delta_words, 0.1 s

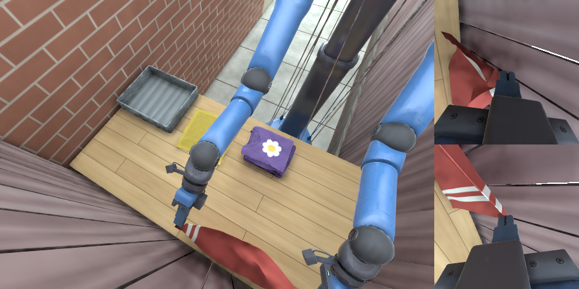R -129 632 43, -37 67 -65, -33 -75 -58, 2. L 225 631 -160, -37 67 -65, -33 -74 -58, 2. Base. Camera 977, -3 91 41, 100 3 0

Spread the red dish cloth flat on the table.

R right 0 open 3 L right 0 open 2 B500500500
